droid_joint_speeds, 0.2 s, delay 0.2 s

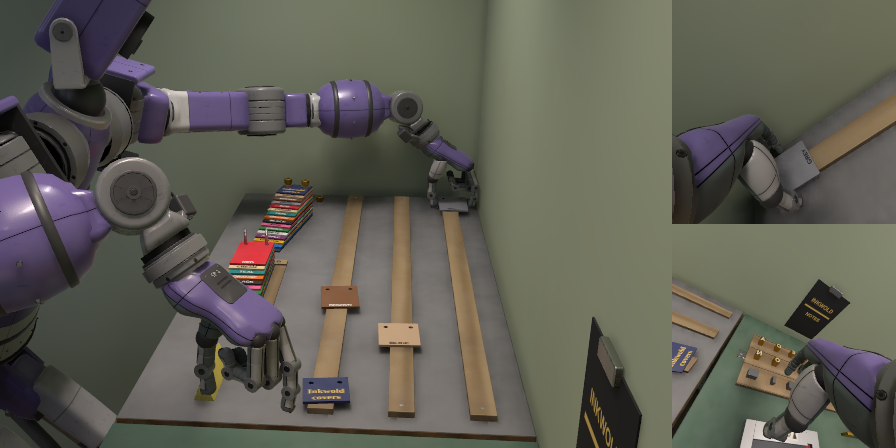R joints 150 101 -102 130 -111 78 -134, 413 -405 123, 0 0 -100, 96 -28 0, 49, tips 15 3 125, 15 90 125, 6 44 74, -10 40 66. L joints 107 52 -67 40 85 -53 -17, 671 503 17, 2 1 -100, -100 0 -2, 41, tips 15 -8 124, 15 -85 125, 6 -43 74, -10 -41 66. Torso joints 350. Base. Camera 556 -1085 558, -8 93 -35, 100 8 0

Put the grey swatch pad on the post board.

[0.00, 0.00, 0.00, 0.00, 0.00, 0.00, 0.00, 0.49, 0.000, 0.000, 0.000, 0.000, 0.000, 0.000, 0.000, 0.000, 0.000, 0.000, 0.000, 0.000, 0.00, 0.01, 0.00, 0.01, 0.00, 0.00, 0.01, 0.78, 0.000, -0.008, 0.000, 0.000, 0.013, 0.000, 0.000, 0.000, 0.000, 0.000, 0.000, 0.000, 0.000, 0.000, 0.000, 0.00]
